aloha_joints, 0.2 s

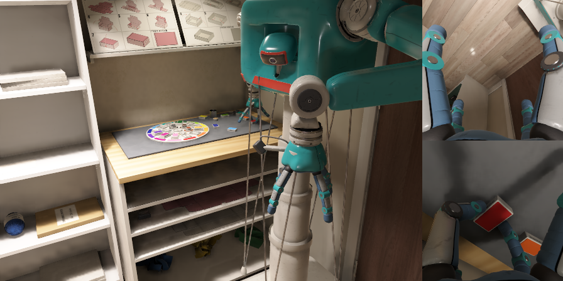R joints -34 -6 82 96 31 -88 -5, -183 -551 25, 0 0 -100, 5 -100 0, 26, tips 0 -20 123, 96 0 108, 0 20 124, -94 0 111. L joints 19 77 -35 116 -107 80 -51, 343 423 198, 0 0 -100, 0 -100 0, 126, tips 0 73 123, 73 0 123, 0 -73 123, -73 0 123. Torso joints 618. Base. Camera 753 869 550, -40 -85 -35, -90 44 -4
[0.335, 1.349, -0.614, 2.022, -1.875, 1.404, -0.897, 1.00, 0.000, 0.073, 0.123, 0.073, 0.000, 0.123, 0.000, -0.073, 0.123, -0.073, 0.000, 0.123, -0.593, -0.101, 1.423, 1.671, 0.547, -1.537, -0.093, 0.21, 0.000, -0.020, 0.123, 0.096, 0.000, 0.108, 0.000, 0.020, 0.124, -0.094, 0.000, 0.111, 0.618, 0.000, 0.000, 0.000]

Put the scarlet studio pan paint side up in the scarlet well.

[0.336, 1.349, -0.614, 2.024, -1.875, 1.405, -0.895, 1.00, 0.000, 0.073, 0.123, 0.073, 0.000, 0.123, 0.000, -0.073, 0.123, -0.073, 0.000, 0.123, -0.590, -0.100, 1.421, 1.661, 0.544, -1.528, -0.095, 0.08, 0.000, -0.016, 0.123, 0.096, 0.000, 0.109, 0.000, 0.015, 0.124, -0.097, 0.000, 0.108, 0.618, 0.000, 0.000, 0.000]
